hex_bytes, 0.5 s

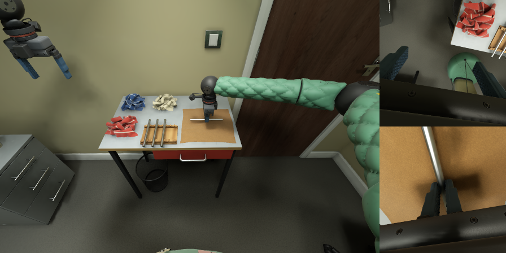R 95 593 623, 0 100 0, -1 0 100, 11. L -501 280 524, 0 100 0, 100 0 0, 110. Base. Head 0 46. Camera 1418, 0 72 69, 100 0 0

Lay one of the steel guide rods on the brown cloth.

8087FD864800800800FEF800800800800800800000800800800800800
